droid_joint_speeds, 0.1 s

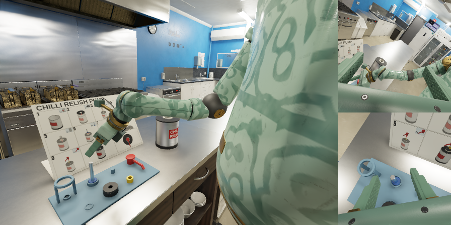R joints 24 14 -36 88 29 -73 -136, 540 -116 147, 62 14 -77, 24 -97 2, 56. L joints 57 43 -35 89 -67 82 -62, 478 140 556, -2 -100 -7, -94 -1 35, 110. Torso joints 582. Base. Camera 165 282 422, 27 -92 -28, -96 -29 3

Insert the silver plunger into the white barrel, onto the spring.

[0.02, -0.05, -0.02, -0.05, -0.04, 0.01, 0.02, 0.49, 0.00, 0.00, 0.00, -0.01, 0.00, 0.01, -0.01, 0.00, 0.000, 0.000, 0.000, 0.00]
